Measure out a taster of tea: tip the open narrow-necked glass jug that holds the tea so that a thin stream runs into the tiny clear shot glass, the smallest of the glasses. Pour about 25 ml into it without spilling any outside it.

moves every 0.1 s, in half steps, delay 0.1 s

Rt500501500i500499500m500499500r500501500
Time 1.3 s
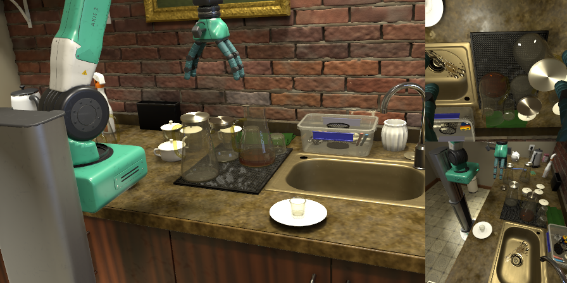C519 R495557560500600500409500541126t518426647i518574647m482574647r482426647e444466512

R504506512502502499500t500512500i500488500m500488500r500512500
R511514526504508498500
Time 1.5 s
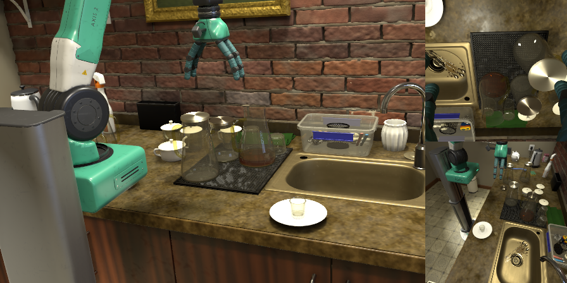C519 R495557560500600500409500542126t518427647i518572647m482572647r482428647e444466512

R522526550506514494500t500510499i500490499m500490499r500510499
R530536570511520492500t500506499i500490499m500490499r500510499
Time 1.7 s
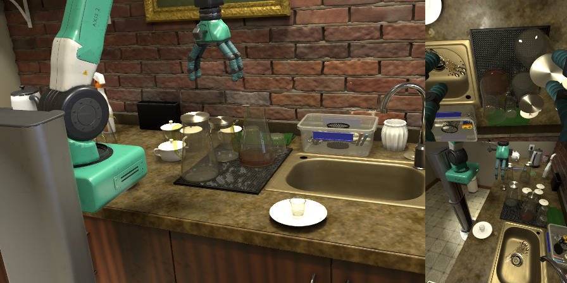C519 R497559564501600502411500545109t518437647i518562647m482562647r482438647e445466514

R535542583514524488500t500506500i500496500m500496500r500504500
R539544590516526487500t500506500i500495500m500495500r500505500
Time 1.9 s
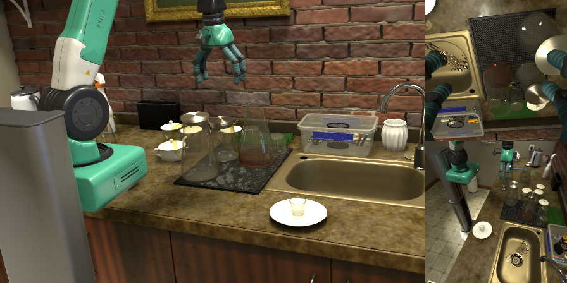C519 R500563572505600505414501551099t518441646i518557646m482557646r482443646e448469518

R539544595516526487500t500499500
R540546597517528489500t500504501i500483500m500483500r500517500
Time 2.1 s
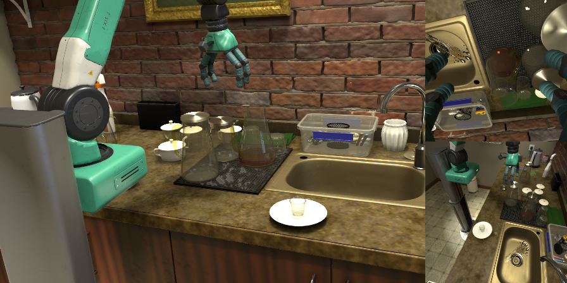C519 R504567581510599510419502559094t518445646i518555647m482555647r482445647e451472523

R542548596515526490500t500502500i500498500m500498500r500502500
R542550591515524490500t500506500i500494500m500494500r500506500
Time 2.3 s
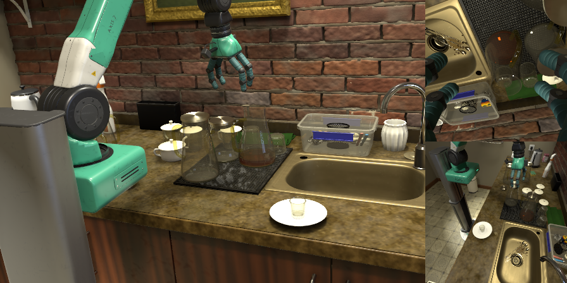C519 R509572591514598514426502567086t518446647i518547647m482547647r482453647e454476529

R540556588512522489500t500501500i500506500m500506500r500494500
R540562583510518490500
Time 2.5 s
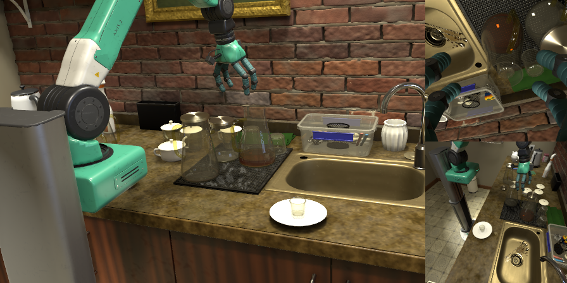C519 R513577600519597517432501573083t518448647i518548647m482548647r482452647e458481536

R537562569508512494500t500499500
R531554549505506497500
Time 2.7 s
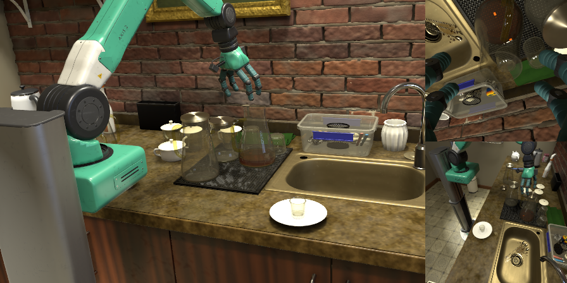C519 R517584609523596518436501577088t518447647i518551647m482551647r482449647e461487543

R519536528
R507516512
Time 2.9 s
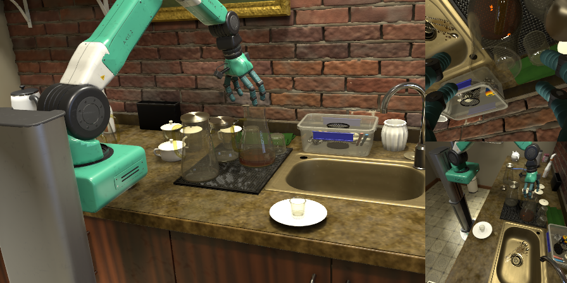C519 R520589613523595519437500578088t518448647i518552647m482552647r482448647e464493547

hold
hold
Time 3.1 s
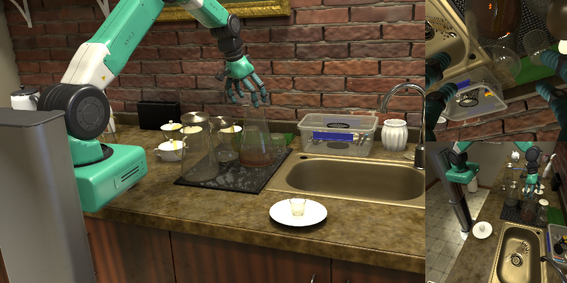C519 R520590614524595519437500578088t518448647i518552647m482552647r482448647e465495549

hold
R507510501
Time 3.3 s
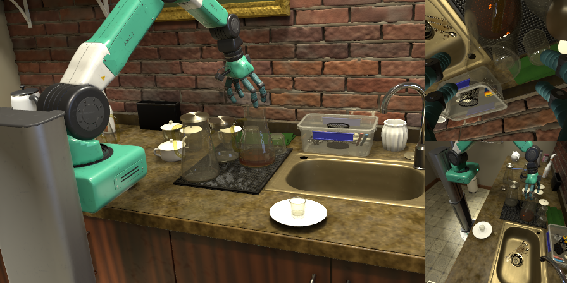C519 R520590614524595519437500578088t518448647i518552647m482552647r482448647e465495549

R511522503
R516538505
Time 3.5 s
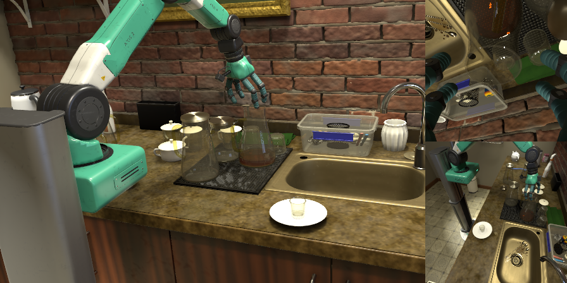C519 R521590614524595519437500578088t518448647i518552647m482552647r482448647e465496549

R517546507t500508500i500496500m500496500r500504500
R515546508
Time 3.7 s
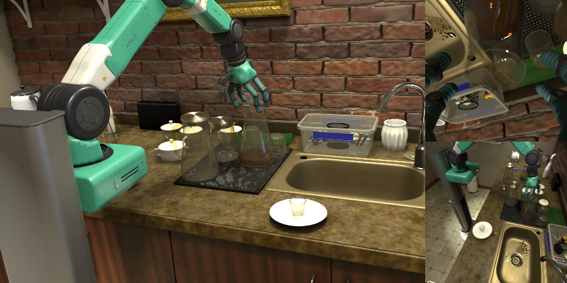C519 R523595615524595519437500578088t518448647i518552647m482552647r482448647e467498550

R514544509t500505500i500496500m500496500r500504500
R510536506i500495500m500495500r500505500
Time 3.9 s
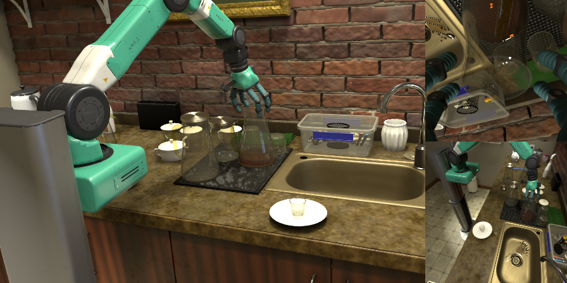C519 R524600616524595519437500578079t518454647i518549647m482549647r482451647e469501552

R507526505
R504514503i500495500m500495500r500505500
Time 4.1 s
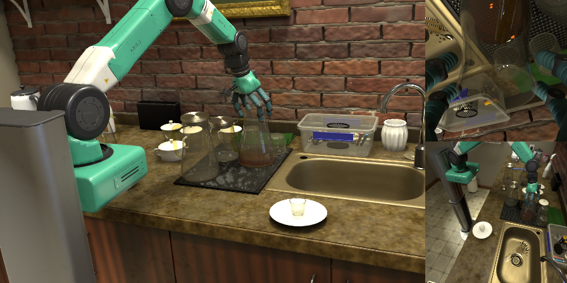C519 R525604616524595519437500578076t518454647i518546647m482546647r482454647e470504553

Rt500502500i500495500m500495500r500505500
Ri500495500m500495500r500505500
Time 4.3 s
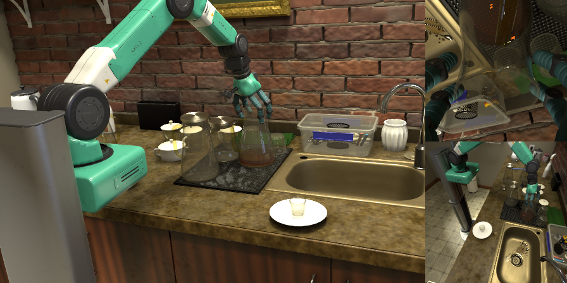C519 R526605617524595519437500578073t518454647i518544647m482544647r482456647e470506554

Rt500503500i500495500m500495500r500505500
Rt500504500i500500499m500495500r500505500
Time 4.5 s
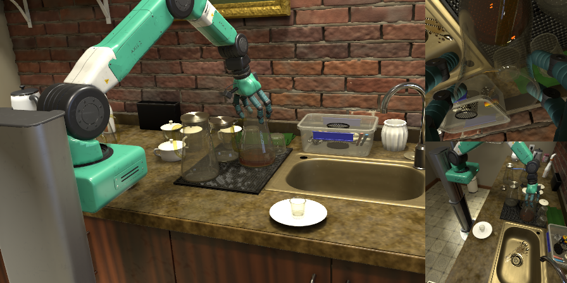C519 R526605617524595519437500578070t518456647i518542647m482541647r482459647e471506554

Rt500504500i500501500m500495500r500505500
Rt500505500m500495500r500505500
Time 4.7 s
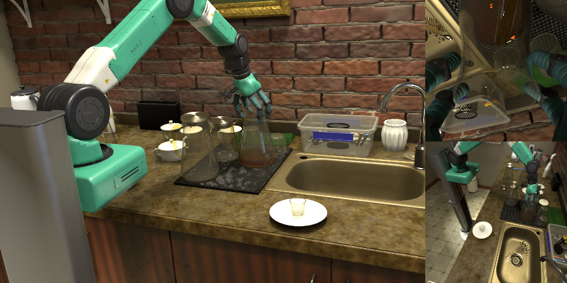C519 R525605617524595519437500578068t518458647i518542647m482539647r482461647e470506554

Rt500506499i500490499m500491498r500509498
Rt500517497i500473495m500474494r500524494
Rt500527493i500459488m500459486r500538487
Rt500530492i500457487m500457485r500541485
R500494500i500458487m500459485
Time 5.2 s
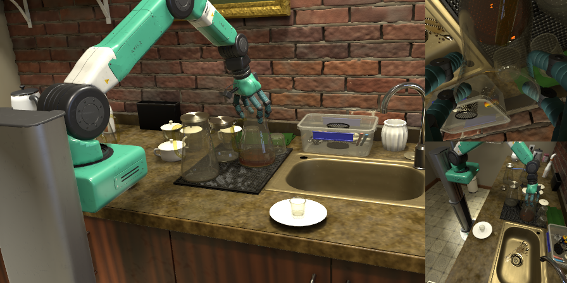C519 R526605617524595519437500578063t519461646i518540646m482536646r482464646e471506554

R500482500
R501462497
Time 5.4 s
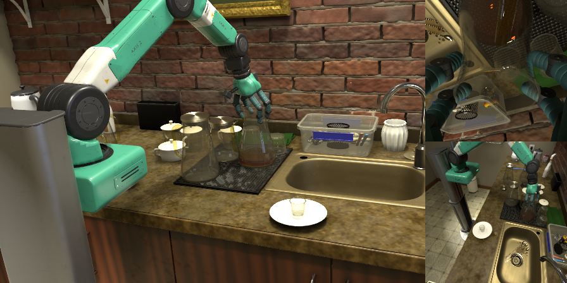C519 R525605616523595519437500578062t519461646i518539646m482536646r482465646e471506554

R501440493
R502426474502498499500
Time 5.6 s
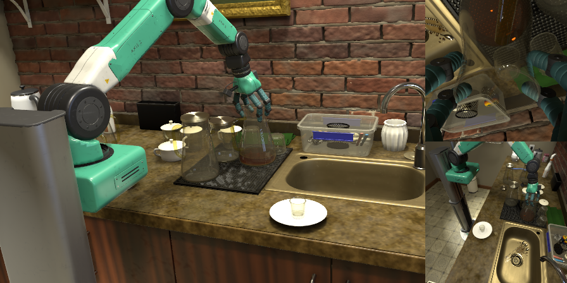C519 R526602617524595519437500578062t519461646i518539646m482536646r482464646e470504553

R507424449502494499500
R513434423500490500500
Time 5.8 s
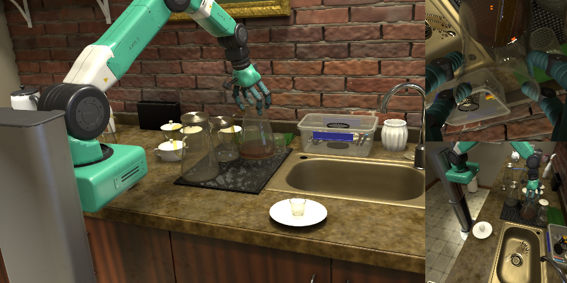C519 R526595615524595520437500578062t519461646i518539646m482536646r482465646e469500550

R516452403498486501500
R519470395498482501500
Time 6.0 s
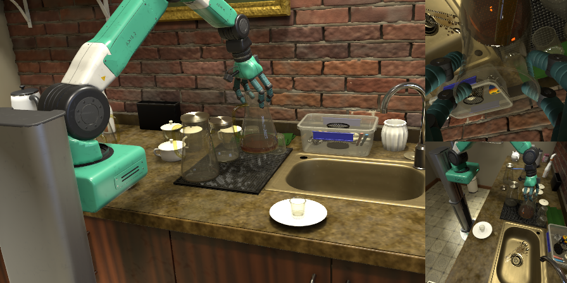C519 R527588607523595521434500575062t519461646i518539646m482536646r482464646e468493544

R521482389498480501500
R521488387496480500500
